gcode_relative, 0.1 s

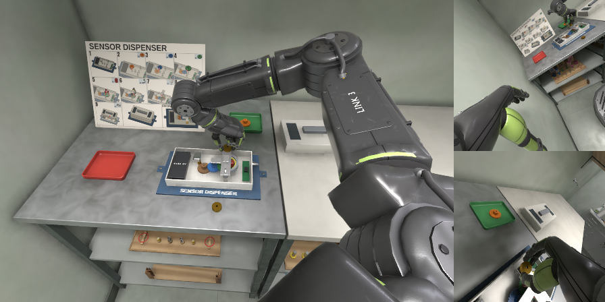R 477 -331 875, 1 1 -100, -28 -96 -1, 19, tips 16 29 124, 24 64 126, 6 63 125, -10 40 61, -21 40 55. L 269 415 1074, 0 0 -100, -85 53 0, 96, tips 15 12 123, 21 -106 124, 4 -106 125, -13 -107 122, -28 -104 102. Base. Head -36 45. Camera 88 -46 1340, 57 -42 -71, -59 -81 0

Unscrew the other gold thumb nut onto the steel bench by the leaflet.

T1 G91 G1 X0.0 Y0.0 Z0.0 A0.0 B0.1 C11.5 S4.8
T1 M100 (thumb) 0.2 1.5 0.0
T1 M100 (middle) 0.0 -1.2 -0.5
T2 G91 G1 X-0.6 Y0.0 Z0.1
